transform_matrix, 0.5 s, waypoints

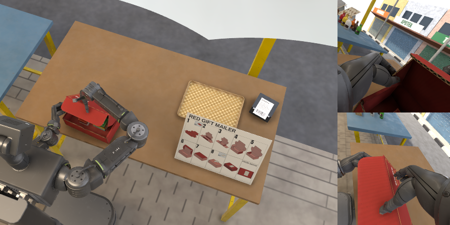R 481 7 1008, -30 1 -95, 72 66 -21, 81, tips 12 -10 103, 17 88 105, 3 87 105, -11 88 102, -23 87 86. L 477 119 938, 89 -44 -16, -46 -88 -14, 0, tips 12 -30 105, 15 -44 106, 4 -42 105, -11 -40 103, -23 -40 91. Base. Camera -167 -603 2533, 44 12 -89, 33 -94 4
right matrix: -0.632 0.716 -0.298 0.481 0.747 0.665 0.013 0.007 0.207 -0.214 -0.955 1.008; gripper: 0.081; thumb: 0.012 -0.010 0.103; index: 0.017 0.088 0.105; middle: 0.003 0.087 0.105; ring: -0.011 0.088 0.102; little: -0.023 0.087 0.086
left matrix: 0.076 -0.458 0.886 0.477 -0.199 -0.878 -0.436 0.119 0.977 -0.143 -0.158 0.938; gripper: 0.000; thumb: 0.012 -0.030 0.105; index: 0.015 -0.044 0.106; middle: 0.004 -0.042 0.105; ring: -0.011 -0.040 0.103; little: -0.023 -0.040 0.091
base: 0.000 0.000 0.000

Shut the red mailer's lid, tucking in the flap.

right matrix: -0.631 0.716 -0.297 0.482 0.747 0.664 0.014 0.007 0.207 -0.213 -0.955 1.008; thumb: 0.013 -0.007 0.104; little: -0.023 0.086 0.086
left matrix: 0.075 -0.462 0.884 0.477 -0.199 -0.875 -0.440 0.119 0.977 -0.143 -0.158 0.938; gripper: 0.015; thumb: 0.011 -0.022 0.104; index: 0.014 -0.054 0.105; middle: 0.004 -0.052 0.105; ring: -0.012 -0.049 0.103; little: -0.023 -0.050 0.092
